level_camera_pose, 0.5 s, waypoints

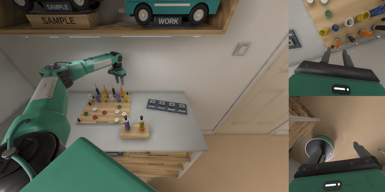R 551 517 7, 0 100 0, 86 0 -51, 110. L -198 503 733, 0 100 0, -86 0 51, 40. Base. Head 31 41. Camera 662, 0 66 75, 100 0 0
R638629252500600500586500449110 L450626433500600500414500551040 B500500500 E500500

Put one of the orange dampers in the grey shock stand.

L450646434 E499500
